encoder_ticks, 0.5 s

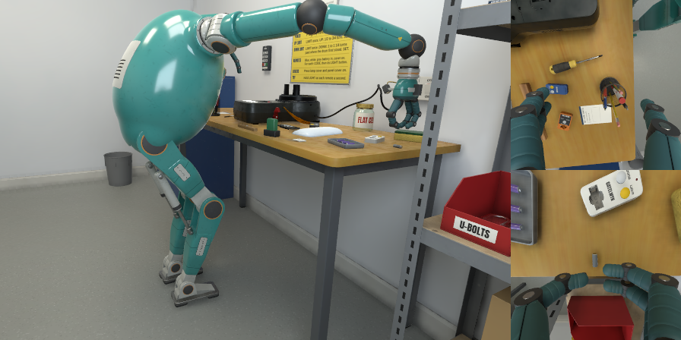R joints 90 92 -93 49 118 -73 -29, 470 -681 810, 0 0 -100, 100 4 0, 18, tips 0 -18 129, 12 17 130, -12 17 130. L joints -9 115 56 129 119 -90 43, 334 295 990, 1 0 -100, -98 22 0, 126, tips 0 75 146, 12 -74 147, -12 -74 147. Torso joints 392. Base. Camera -420 -1333 936, 49 83 -26, 87 -50 3
3075,3094,995,2601,3392,1221,1721,18,0,-18,129,12,17,130,-12,17,130,1949,3358,2689,3521,3397,1022,2541,126,0,75,146,12,-74,147,-12,-74,147,392,0,0,2048

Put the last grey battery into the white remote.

3049,3084,998,2605,3400,1246,1723,18,0,-18,129,12,17,130,-12,17,130,1949,3357,2688,3521,3397,1022,2541,126,0,75,146,12,-74,147,-12,-74,147,392,0,0,2048
